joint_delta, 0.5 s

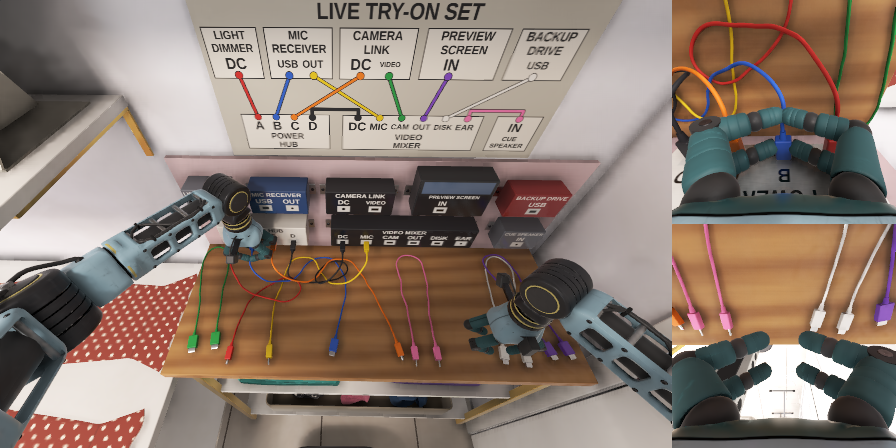R joints -11 57 -10 124 52 -92 124, 335 -315 77, -1 0 -100, -1 -100 0, 24, tips 19 -20 109, 19 21 109, -19 20 109, -19 -21 109. L joints 55 32 -65 73 59 -82 -58, 555 210 69, 6 0 -100, 5 100 0, 0, tips 19 4 109, 19 -7 109, -19 -14 108, -19 13 107. Torso joints 833. Base. Head 0 49. Camera 132 0 671, 66 0 -75, 0 -100 0

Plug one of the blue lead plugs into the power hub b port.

R499501502502501500500501t500500500i500500500m500500500r500500500 L376420729507322405425500t500490491i500515486m500514489r500487490 B500500500
